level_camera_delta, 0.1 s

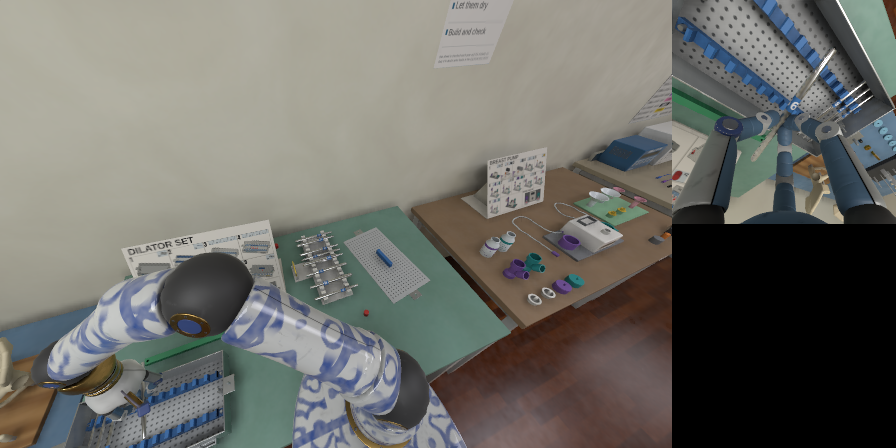R -461 659 96, -12 99 -5, -82 -13 -55, 4, tips 0 -14 146, 4 5 146, -7 5 145. Base. Camera 769, 0 70 72, 100 0 0

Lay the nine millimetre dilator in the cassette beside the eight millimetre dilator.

R456506463497516502496t500512494i487490491m512492492
